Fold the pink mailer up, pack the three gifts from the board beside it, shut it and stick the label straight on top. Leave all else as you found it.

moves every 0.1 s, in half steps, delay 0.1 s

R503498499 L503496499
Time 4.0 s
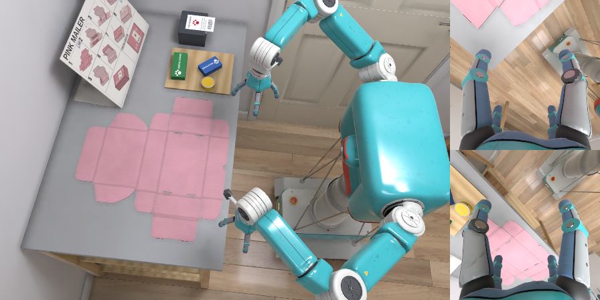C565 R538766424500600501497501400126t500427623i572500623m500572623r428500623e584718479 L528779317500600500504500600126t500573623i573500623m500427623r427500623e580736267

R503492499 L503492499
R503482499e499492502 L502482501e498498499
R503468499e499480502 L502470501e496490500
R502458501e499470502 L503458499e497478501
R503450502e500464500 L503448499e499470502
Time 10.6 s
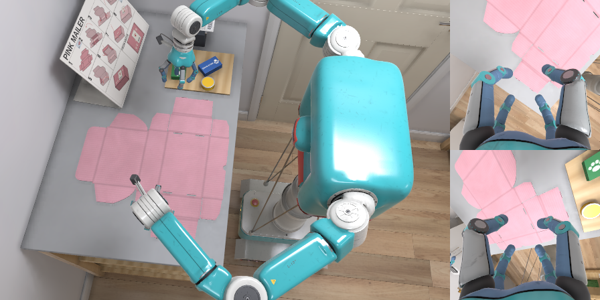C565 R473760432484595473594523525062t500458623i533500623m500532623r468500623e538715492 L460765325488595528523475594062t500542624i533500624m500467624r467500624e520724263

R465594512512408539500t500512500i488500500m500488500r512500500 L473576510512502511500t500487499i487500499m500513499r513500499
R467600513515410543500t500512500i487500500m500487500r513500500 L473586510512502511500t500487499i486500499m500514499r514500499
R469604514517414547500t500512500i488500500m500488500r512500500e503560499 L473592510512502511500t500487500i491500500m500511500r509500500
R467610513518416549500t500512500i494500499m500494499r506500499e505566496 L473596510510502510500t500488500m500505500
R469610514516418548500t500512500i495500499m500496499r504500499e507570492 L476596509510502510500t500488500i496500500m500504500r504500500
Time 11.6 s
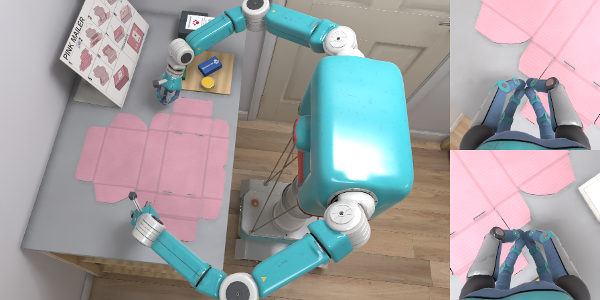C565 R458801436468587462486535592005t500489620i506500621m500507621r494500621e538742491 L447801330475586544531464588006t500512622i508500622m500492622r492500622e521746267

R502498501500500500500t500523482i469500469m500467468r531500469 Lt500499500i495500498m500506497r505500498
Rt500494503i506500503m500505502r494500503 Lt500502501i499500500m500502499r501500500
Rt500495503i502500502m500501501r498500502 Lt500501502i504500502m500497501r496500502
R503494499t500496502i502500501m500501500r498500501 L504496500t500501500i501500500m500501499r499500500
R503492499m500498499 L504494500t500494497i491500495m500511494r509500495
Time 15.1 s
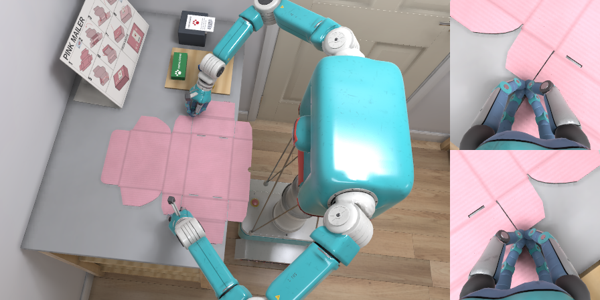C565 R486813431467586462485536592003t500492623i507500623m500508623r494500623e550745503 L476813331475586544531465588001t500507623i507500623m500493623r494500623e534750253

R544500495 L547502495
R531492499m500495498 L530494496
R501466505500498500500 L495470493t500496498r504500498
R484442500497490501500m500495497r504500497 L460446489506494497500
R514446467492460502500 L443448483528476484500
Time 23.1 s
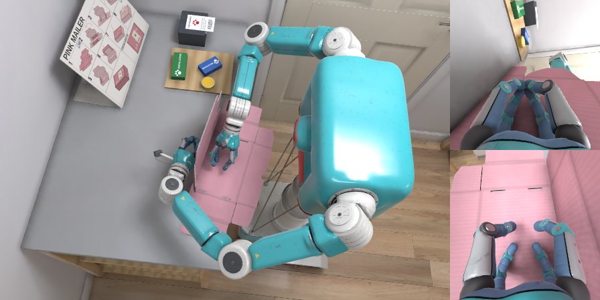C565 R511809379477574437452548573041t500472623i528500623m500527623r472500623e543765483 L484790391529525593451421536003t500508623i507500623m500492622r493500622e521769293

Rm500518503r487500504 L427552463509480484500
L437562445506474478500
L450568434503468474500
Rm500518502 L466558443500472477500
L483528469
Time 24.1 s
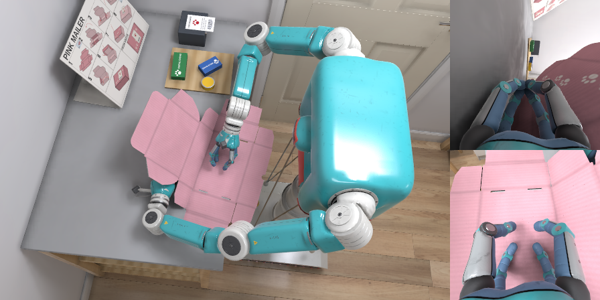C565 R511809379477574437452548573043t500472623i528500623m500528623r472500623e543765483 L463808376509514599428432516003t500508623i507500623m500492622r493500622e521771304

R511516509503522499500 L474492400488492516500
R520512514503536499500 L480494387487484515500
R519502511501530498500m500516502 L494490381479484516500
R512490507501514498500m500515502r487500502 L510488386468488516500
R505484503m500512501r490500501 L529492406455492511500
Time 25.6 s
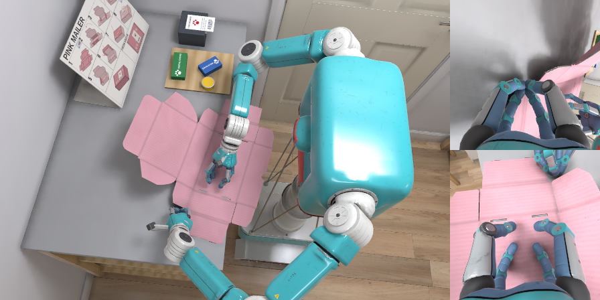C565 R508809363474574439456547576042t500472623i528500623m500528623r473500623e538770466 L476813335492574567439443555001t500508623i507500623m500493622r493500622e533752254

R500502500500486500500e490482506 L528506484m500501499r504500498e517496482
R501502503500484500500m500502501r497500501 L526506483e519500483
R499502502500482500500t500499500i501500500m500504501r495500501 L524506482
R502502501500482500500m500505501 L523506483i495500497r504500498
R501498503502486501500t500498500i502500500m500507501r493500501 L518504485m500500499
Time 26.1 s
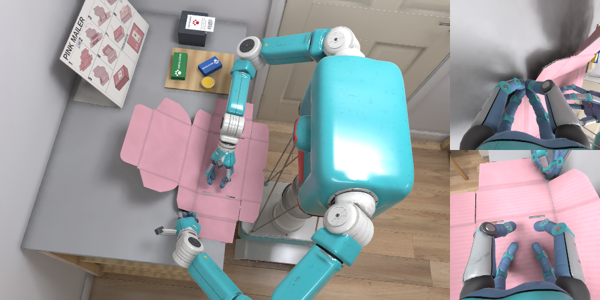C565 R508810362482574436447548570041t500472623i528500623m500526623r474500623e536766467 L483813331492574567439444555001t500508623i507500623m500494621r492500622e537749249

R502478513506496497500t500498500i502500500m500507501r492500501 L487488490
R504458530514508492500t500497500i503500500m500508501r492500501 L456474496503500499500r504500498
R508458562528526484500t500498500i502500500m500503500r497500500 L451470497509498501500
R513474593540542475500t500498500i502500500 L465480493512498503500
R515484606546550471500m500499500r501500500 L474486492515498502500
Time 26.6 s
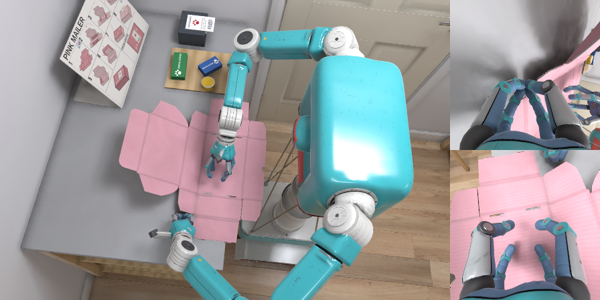C565 R509804370485582445452542577052t500469623i531500623m500534624r466500624e533758470 L477809329492572568438443553002t500508623i507500623m500492621r492500622e536749250

R514488607545552470500t500498500i502500500m500500499r500500499 L477490492515498502500
R513492609542552471500e496456528 L480494491515498502500
R515494610538554474500i501500500 L481494494516498500500
R515494610529556477500 L478496494518498501500
R517496611522558482500i499500500 L474496497521498500500r504500498
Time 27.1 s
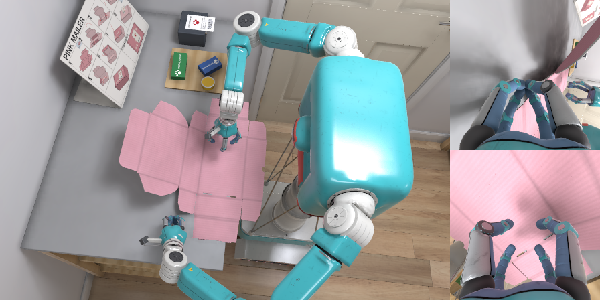C565 R513802401493599488504512599054t500466623i533500623m500533623r467500623e532746478 L471807327490562578438435544002t500508623i507500623m500492621r492500622e537755251

R520502610513560489500t500506499i491500498m500492499r508500499 L469498505524498498500
R522508610506566494500t500502500i499500500m500498501r502500501 L460498514531498495500
R524518606501570498500t500507498i490500497m500491498r509500498 L457500523539500492500
R526526596500572500500t500498501i503500501m500502501r498500501 L454500531542502492500
R518518561500550500500t500498501 L471502523528500495500
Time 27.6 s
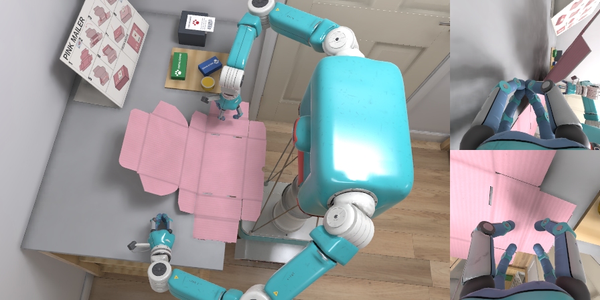C565 R518804431500600500561500579045t500470623i528500622m500529622r471500623e545744498 L461807329491539592435428524002t500508623i507500623m500492621r492500622e533765263

R508506523 L491500508r505500498
R503498499502502501500t500499500 L499498497501500498500
L502498497
R502498501 Lm500503499
hold
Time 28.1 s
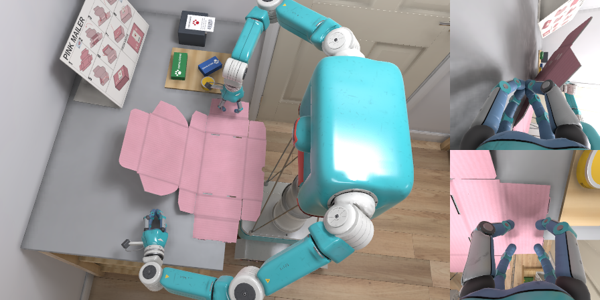C565 R520807439500600500577500564050t500468623i531500623m500531623r469500623e552745504 L457807332492527596433428515003t500508623i507500623m500492622r493500623e528768272

hold
R501496498
R501496498
L503498499
hold
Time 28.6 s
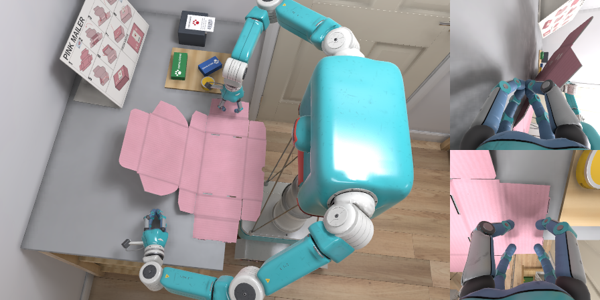C565 R520807439500600500577500564050t500468623i531500623m500531623r468500623e552745504 L457807333492528596433428515002t500508623i507500623m500492622r493500623e529768272

hold
hold
R506512501 L497498505503498499500
R510526503 L494498510506498497500
R512532507 L493498517507498495500
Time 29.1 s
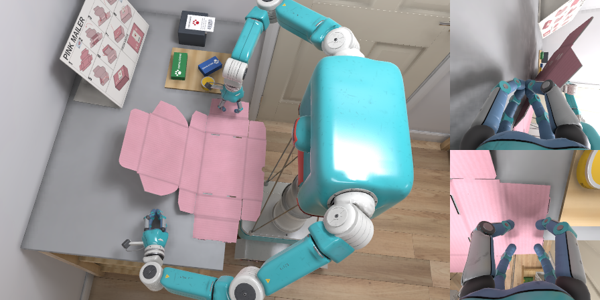C565 R520808439500600500577500564050t500468623i532500623m500531623r468500623e552745504 L457807333492527596432428514002t500508623i507500623m500492622r493500623e529768272

R512530507500502500500 L494498519507498495500i494500498
R510524503 L497498526506500494500
R510524503 L497500533506502494500
L500500556505504496500
Rm500501501r499500501 L506498575502504497500
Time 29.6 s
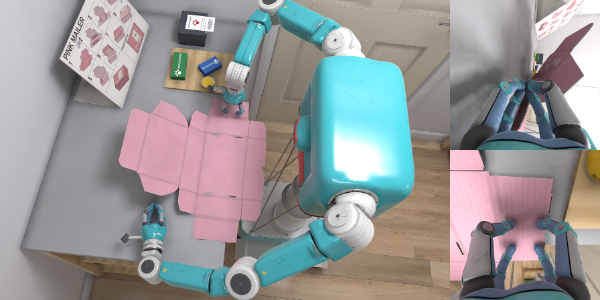C565 R522813440499600500577501564050t500468623i532500623m500532622r469500622e554748504 L455807339493521598429431510003t500508623i507500623m500492622r493500623e526769280

L508498583501506498500
L509496581501506498500
Ri501500501 L514488577502510497500
Rm500501502r498500502 L523478569503514495500
Rt500499500 L531470562503516495500r505500498
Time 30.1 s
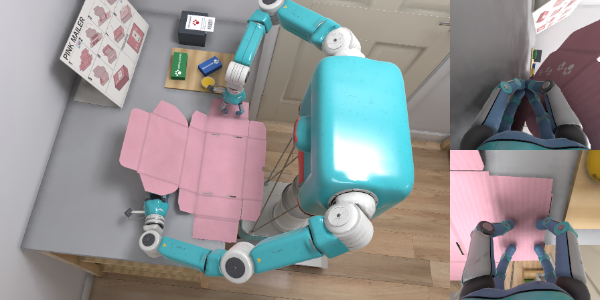C565 R522813440499600500577501564050t500468623i532500623m500532622r469500622e554748505 L457807360500519598427432513003t500508623i507500623m500492622r493500623e523770290

L535464559501516498500
L535462564501518510500
L534462573502518520500
Rm500502502 L537462576502520524500
L542460572502520524500
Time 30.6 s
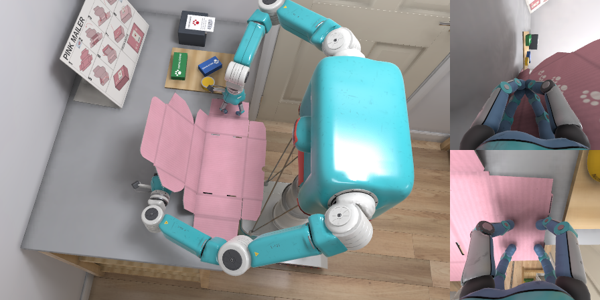C565 R522813440499600500577501564050t500468623i532500623m500532622r469500622e554748504 L467798378515517597434428522003t500508623i507500623m500492622r493500623e521769295

Rr497500502 L550460561500516521500m500504499
Rt500499501m500502503r497500503 L564460546497514514500
L575464527493512508500
L582472517489508503500m500504498
L588486516483506502500
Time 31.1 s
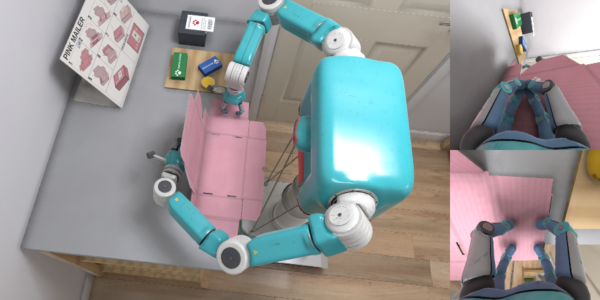C565 R522813440500600500577500564050t500468623i532500623m500531623r469500623e554748504 L482788392526522594451419533003t500508623i507500623m500492623r493500623e521768293

Rm500503502r496500502 L587500518480504502500
Ri502500501 L581522516484502504500e497484473
L570542510488502505500
L548550505492500502500
Rm500504502 L525546501497500501500
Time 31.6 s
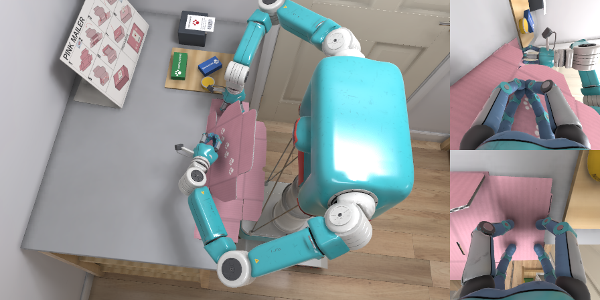C565 R522812440500600500577500564050t500468624i532500623m500531623r469500623e554748504 L504791395529536589455424546002t500508623i507500623m500492622r493500623e521764284

Rr495500502 L516538500
Rt500500499 L514534499
L512530500m500502498
L511526502m500501498r505500497
Rm500505502 L508524502i494500497m500499499
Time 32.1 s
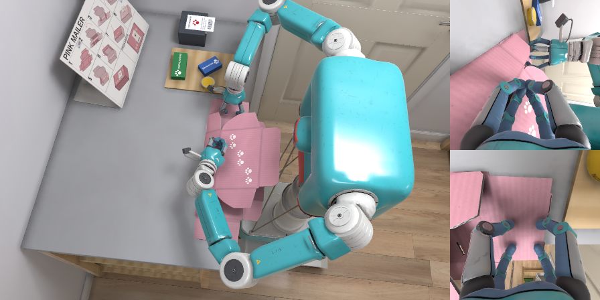C565 R522812440500600500577500564050t500468623i532500623m500531623r469500623e554748504 L509798395528538588455424548000t500508623i508500624m500496622r492500624e523767283

L508522502t500496498i494500496
Lr506500497
Ri503500501r494500502 L506520501i494500496
L506520501
Rm500506502 Lm500497500r505500497
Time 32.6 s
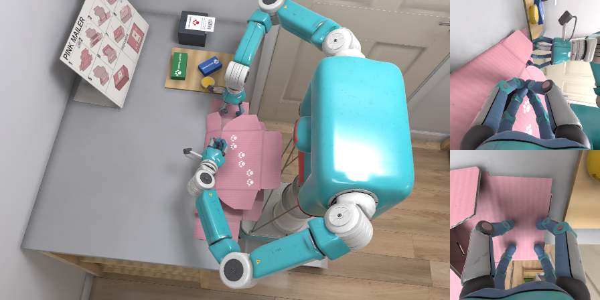C565 R522812440500600500577500564050t500468623i532500623m500531623r469500623e554748504 L509799395529539587455425548000t500508623i509500624m500498621r491500624e523767283

Li494500497m500496500
L505520503
Lm500496500
Rr493500502
Li495500497
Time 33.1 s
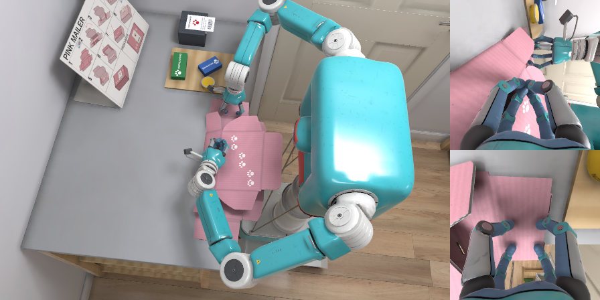C565 R522813440499600500577500564050t500468623i532500623m500531623r469500623e554748504 L510799395529539587455425548000t500508623i509500624m500498620r491500623e523767283

Rm500507502
Lr505500497
Ri504500500 L503516502m500496500
hold
L499512502
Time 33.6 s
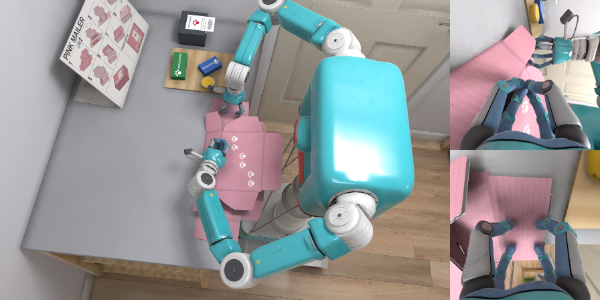C565 R522813440499600500577500564050t500468623i532500623m500531623r469500623e554748504 L510800395528539588455425548000t500508623i509500623m500498620r491500623e523768283

Ri503500501 L480494502
Rm500508502r492500502 L458474506r504500498
L440464507
Ri502500501 L435466509
Rr492500503 L432478507t500497499r504500498
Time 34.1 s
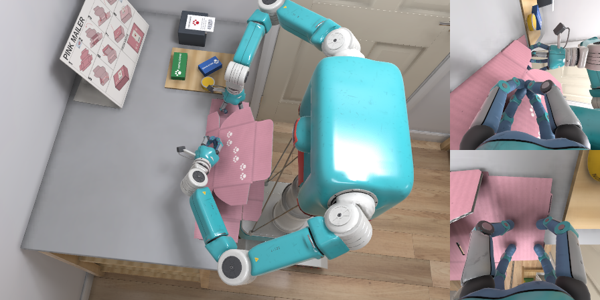C565 R522813440500600500577500564050t500468623i533500623m500531623r468500623e554748504 L502795396529538588455425548000t500507622i509500623m500494620r491500623e521766286

L428490500505498499500
L432504486508498498500
Rm500509503 L438516471513496498500r504500498
L447524460516494496500
L457526459516496496500r505500498
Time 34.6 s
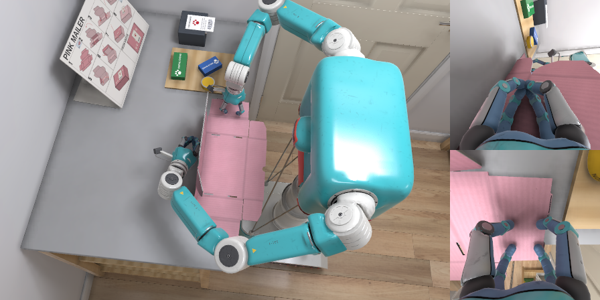C565 R522813440500600500577501564050t500468623i533500623m500531623r468500623e554748504 L484795393528532591453422542000t500507623i508500623m500493620r491500623e519766294

Ri501500502 L475518474511498497500
Lm500501500
Rr491500504
Rm500510503r491500503 Li495500498
hold
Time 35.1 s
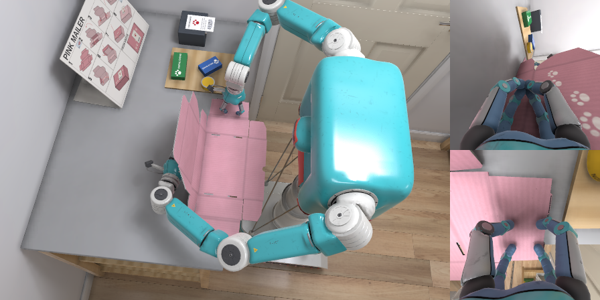C565 R522813440499600500577501564050t500468623i533500623m500531623r469500623e554748504 L478799387527524593450420534000t500507623i508500623m500493621r492500623e521769296

Ri501500501
L498500503
Rr490500503 L497500505
hold
L499498502
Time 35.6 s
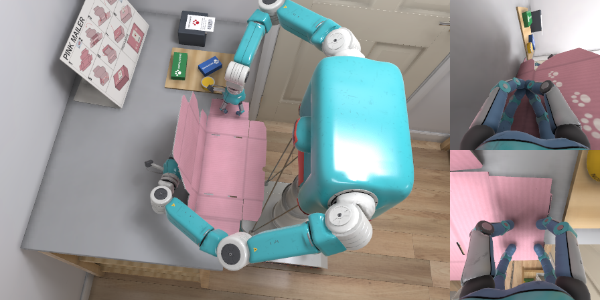C565 R522812440499600500577501564050t500468623i532500624m500531623r469500623e554748505 L478799388527524593450420535001t500507623i508500623m500493621r492500623e521769297

Ri500500501m500511503
Rm500511502
L507490508497500501500m500502500
L521470528489502503500
Rm500512502 L540456543484502504500
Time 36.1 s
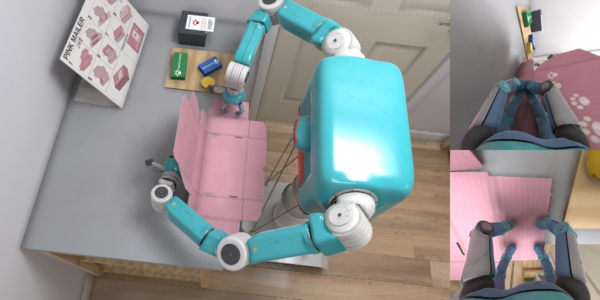C565 R522812440499600500577500564050t500468623i532500624m500531623r469500623e554748504 L479797389526526593451421536000t500507623i508500623m500493621r492500623e521769297

Ri500500501r489500502 L553456544484502504500m500502499
Ri500500501 L564472532486502504500
Ri499500500 L574490515492502502500
Ri500500499 L575512502
Ri499500500 L569532496
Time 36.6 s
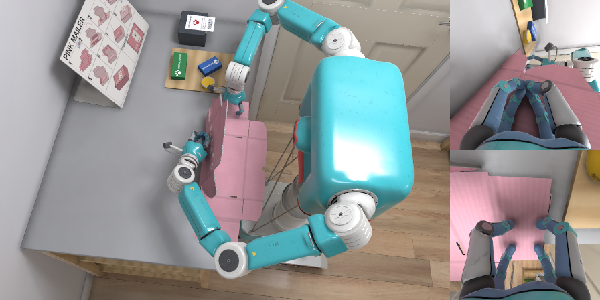C565 R522813440499600500577501564050t500468623i532500623m500531623r468500623e554748504 L495791397527537589454424546000t500507623i508500623m500493621r492500623e518763290

Ri499500500 L557542498
Rr489500503 L536542498t500496498
Rm500512503 L522534499
L514528499
Rm500513503 L513528501
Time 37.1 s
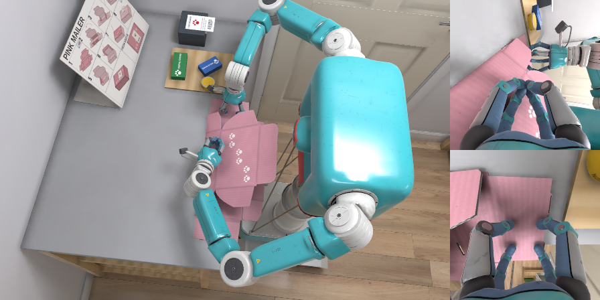C565 R522813440500600500577500564050t500468623i532500623m500532623r468500623e554748504 L506799396527537589454424546000t500507623i508500623m500496621r492500623e523769285

L512528503
Ri499500501 L511526502500500500500t500496498
L510526503i494500497
Rr488500504 L510524503t500496498
R499500502 L499498502500500500500m500496500
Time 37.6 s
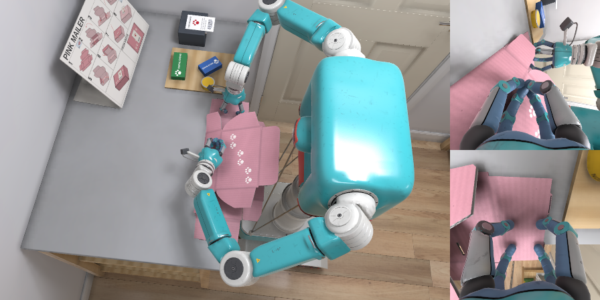C565 R522813440499600500577500564050t500468623i532500623m500532623r468500623e554748504 L507800396527539588454425548000t500508623i509500624m500499620r491500623e523768285

Rr488500503 Lt500497499i496500498m500495501r504500498
Rm500507501 Lt500499499i499500499m500494502r501500499
Ri500500499m500497499r495500500 Lt500501500i502500500m500494503r499500500
Rm500495498r497500500 Lt500501500i502500500r499500500
Rm500493498r499500500 Lm500495503
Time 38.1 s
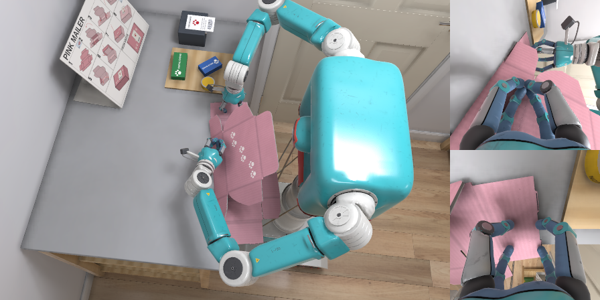C565 R521812440500600500577500563060t500468623i531500623m500541625r461500625e553748504 L506800396527540588454425548001t500508623i510500624m500493621r490500624e522768285

Rm500493499r501500500
Rm500495499r501500500 Li499500500m500497502r501500500
R502508501r502500500
R502514501r503500500 L502500501m500499501
R501518503m500499500r504500500 Li498500499r501500499
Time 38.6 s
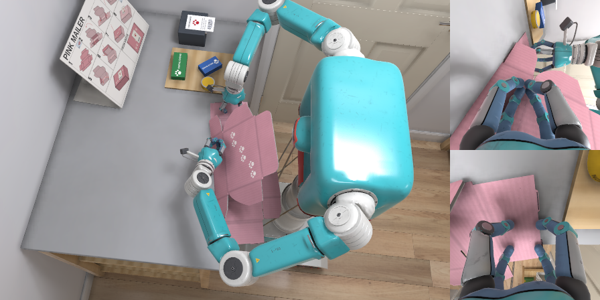C565 R521812440500600499577500564052t500468623i532500623m500533623r463500624e554748504 L506800396527539588454425548004t500508623i510500624m500491623r490500624e523768285

R501518503r504500500 L499498502m500500501
R501520503i500500501r505500501 L476492498503484499500r501500500
Rr506500501 L449482492504466500500i499500500r501500500
Rm500499501r507500501 L436484479504470500500m500501499
Rr508500500 L436488468504486500500i498500500r502500500
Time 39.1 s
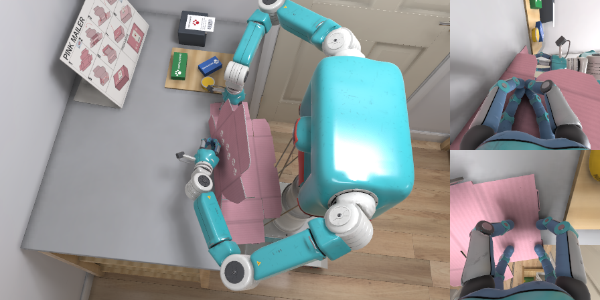C565 R522813439500600499577500564051t500468623i532500623m500533623r463500623e553748504 L499798394514537592448424539004t500508623i510500623m500491624r491500623e523767282

Rm500499501r509500500 L446496453504496500500
Ri499500501r510500500 L459500439506498501500
Rr511500500 L475506430508496502500
R500520504r512500500 L484508428508494502500r501500499
L491510428511494502500
